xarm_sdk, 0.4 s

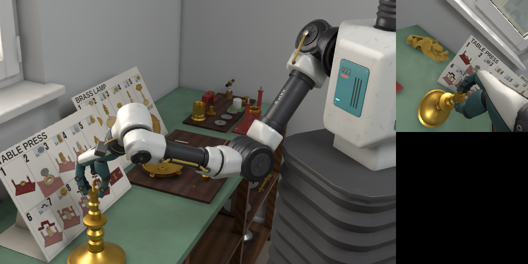R 571 -267 213, 0 1 -100, 63 -78 0, 23, tips 15 28 124, 24 66 126, 7 66 125, -10 41 57, -21 41 53. Base. Camera 816 721 834, -42 -81 -41, -89 44 5
arm.set_servo_cartesian([570.7, -267.0, 212.6, -179.8, -0.5, 39.1])
arm.set_gripper_position(204)
arm.move_thumb(15.4, 27.7, 124.2)
arm.move_index(24.5, 65.7, 125.8)
arm.move_middle(6.6, 65.9, 125.0)
arm.move_ring(-9.6, 40.8, 57.3)
arm.move_little(-21.4, 40.8, 52.5)
base.move(0.0, 0.0, 0.0)

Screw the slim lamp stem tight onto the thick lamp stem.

arm.set_servo_cartesian([572.4, -266.2, 212.6, -180.0, 0.1, -5.6])
arm.set_gripper_position(74)
arm.move_thumb(17.7, 40.0, 121.1)
arm.move_index(22.9, 57.4, 123.7)
arm.move_middle(6.3, 61.2, 123.0)
arm.move_ring(-9.7, 41.0, 56.5)
arm.move_little(-21.4, 41.8, 50.5)
base.move(0.0, 0.1, 0.0)
